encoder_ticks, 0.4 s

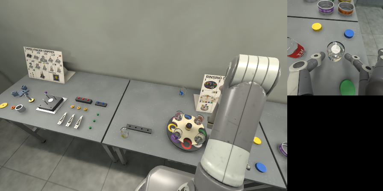R joints 5 42 -13 129 -103 41 -116, 433 -309 64, -1 -71 -71, -100 -1 2, 60, tips 0 -43 176, 30 125 156, 0 41 178, -30 124 157. Torso joints 747. Base. Camera 17 176 854, 64 17 -75, 25 -97 0
2101,2522,1903,3516,874,2515,728,60,0,-43,176,30,125,156,0,41,178,-30,124,157,747,0,0,2048

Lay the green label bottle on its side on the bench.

2112,2549,1897,3504,840,2503,763,46,0,-37,176,30,125,157,0,33,178,-30,124,158,747,0,0,2048
